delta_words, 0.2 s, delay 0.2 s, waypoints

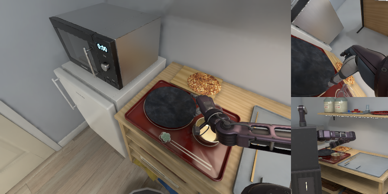R 214 457 361, -8 81 58, -12 -58 80, 59, tips 13 -10 103, 13 85 105, 5 36 62, -9 34 55, -18 33 50. Base. Head -10 48. Camera 1380, 0 75 66, 100 0 0

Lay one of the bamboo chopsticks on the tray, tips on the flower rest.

R right 30 down 2 near 20 tipnear 12 ccw 5 tipright 3 close 24t500519489i500485488m500500500r500500501l501500500 B500500500
